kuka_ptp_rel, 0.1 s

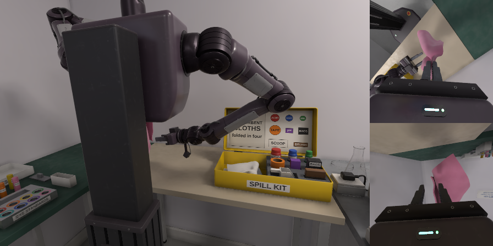R joints 51 44 -111 112 23 4 46, 364 85 167, 31 93 -18, -95 31 0, 36. L joints 146 43 -120 130 -73 36 118, 362 162 379, 0 0 -100, 80 60 0, 4. Torso joints 819. Base. Camera -511 -298 450, 94 27 -22, 27 -96 -5

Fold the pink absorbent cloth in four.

L: GRIP(0.0)
